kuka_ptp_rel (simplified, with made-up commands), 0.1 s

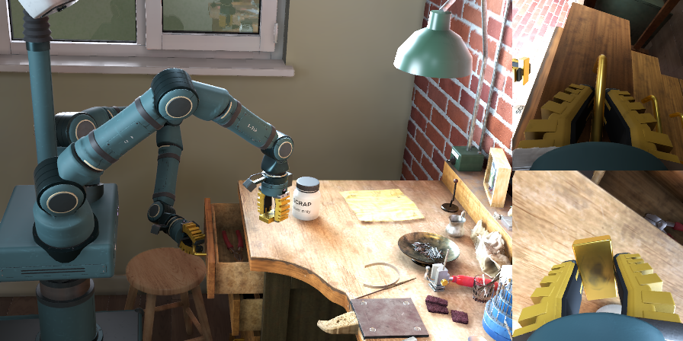R joints -11 44 -1 89 -26 54 -11, 602 -108 208, 0 -3 -100, -61 79 -2, 33. L joints 44 77 16 127 -80 -53 58, 410 26 41, 51 -86 -8, -14 1 -99, 6. Torso joints 96. Camera 273 -1744 1075, 15 90 -41, 99 -15 5

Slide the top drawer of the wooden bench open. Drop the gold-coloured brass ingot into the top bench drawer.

R: PTP_REL {A1 -0.23, A2 -0.59, A3 0.14, A4 0.72, A5 -0.40, A6 0.22, A7 -0.64}
R: GRIP(24.8)
L: PTP_REL {A1 0.84, A2 0.49, A3 -1.02, A4 1.59, A5 -0.19, A6 -0.58, A7 -2.20}
L: GRIP(0.0)
